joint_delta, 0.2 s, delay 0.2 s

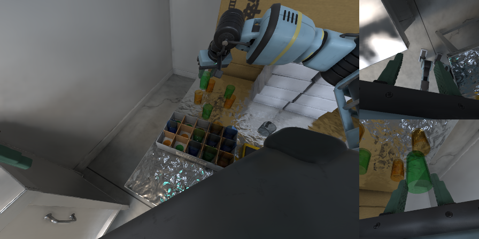R joints 129 60 -91 105 -107 82 62, 590 -349 178, 43 -11 -90, 27 96 1, 43. L joints 128 57 -74 122 104 -107 69, 419 257 222, -1 1 -100, 2 -100 -1, 57. Torso joints 339. Base. Head -26 52. Camera 204 -33 472, 56 -27 -79, -43 -90 0

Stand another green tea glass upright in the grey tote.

R493438515608496533595491 L499501499501499501500500 T501
